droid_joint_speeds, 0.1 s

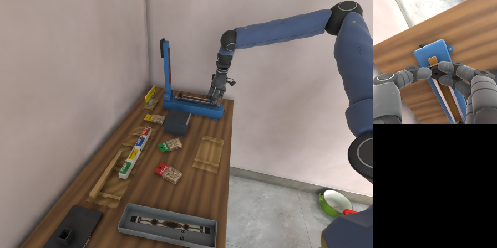R joints 34 125 -56 102 -67 23 41, 295 -918 89, 0 -1 -100, 76 65 0, 13, tips 0 -18 157, 15 16 160, -15 19 160. Torso joints 514. Base. Camera 683 -2 679, -19 -76 -62, -98 18 7

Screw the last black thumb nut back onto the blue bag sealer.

[-0.01, 0.01, 0.02, 0.00, -0.01, 0.01, 0.00, 0.90, 0.000, -0.011, 0.000, 0.000, 0.011, 0.001, 0.000, 0.023, -0.009, 0.000, 0.000, 0.000, 0.00]
